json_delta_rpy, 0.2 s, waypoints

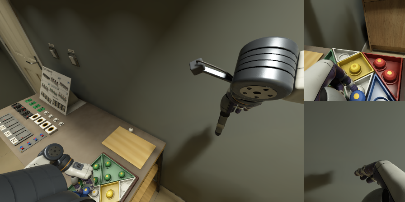R 469 5 467, 0 0 -100, 100 -9 0, 96, tips 15 -12 123, 21 106 124, 4 106 125, -13 107 122, -28 104 102. L 162 410 68, -28 -24 -93, -64 77 0, 14, tips 15 -27 124, 15 -66 125, 7 -45 64, -10 -43 57, -22 -41 52. Base. Camera 124 44 750, 67 40 -62, 51 -86 0

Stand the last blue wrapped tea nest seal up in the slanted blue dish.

{"right": {"position": {"x": 0.1, "y": 0.2, "z": 0.0}}, "left": {"position": {"x": -36.2, "y": -10.0, "z": -7.0}, "rotation": {"roll": -0.3, "pitch": 0.4, "yaw": -10.5}, "grip": 0.00, "thumb": {"thumb_x": 1.0, "thumb_y": -14.0, "thumb_z": -4.0}, "index": {"index_x": 2.0, "index_y": 14.0, "index_z": -4.0}, "middle": {"middle_x": 0.0, "middle_y": 0.0, "middle_z": -1.0}, "ring": {"ring_x": -1.0, "ring_y": 0.1, "ring_z": -1.5}, "little": {"little_x": 0.3, "little_y": -0.7, "little_z": -0.9}}, "base": {"forward": -0.1, "left": 0.0, "turn_left": 0.0}}
